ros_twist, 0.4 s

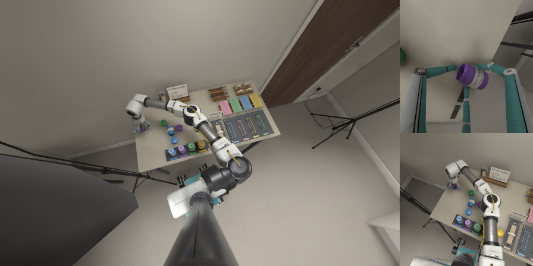R 624 216 34, 7 21 -98, 33 92 22, 59, tips 0 -34 199, 32 19 200, -32 19 200. Camera 51 -26 1016, 32 -15 -93, -42 -91 0

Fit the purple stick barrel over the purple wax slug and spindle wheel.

twist: {linear: {x: -0.102, y: -0.093, z: 0.084}, angular: {x: -0.76, y: -0.39, z: 0.76}}
gripper: {position: 0.045}
thumb: {thumb_x: 0.000, thumb_y: 0.000, thumb_z: 0.000}
index: {index_x: -0.007, index_y: -0.005, index_z: -0.001}
middle: {middle_x: 0.007, middle_y: -0.004, middle_z: 0.000}
